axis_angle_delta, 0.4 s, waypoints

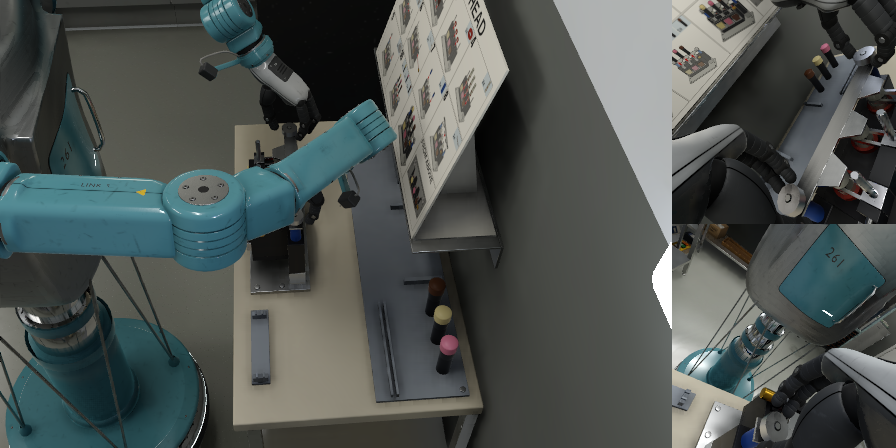R 466 -81 180, 0 1 -100, -93 36 0, 35, tips 15 22 124, 24 72 125, 6 72 126. L 467 124 178, -1 1 -100, -90 43 1, 35, tips 15 -22 125, 24 -72 126, 7 -72 125. Base. Camera 447 -846 1075, 7 64 -77, 100 -9 2

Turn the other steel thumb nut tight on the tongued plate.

right position: 0.1 0.1 -0.1; rotation: -0.01 0.00 1.00 50.7; thumb: 0.0 -0.1 0.0; index: -0.1 0.1 0.0; middle: 0.0 0.0 0.0
left position: 0.2 0.0 0.0; rotation: -0.01 -0.01 1.00 51.2; gripper: 3.5; thumb: 0.0 0.1 0.0; index: 0.0 0.0 0.0; middle: 0.0 0.0 0.0
base: 0.0 0.0 0.0
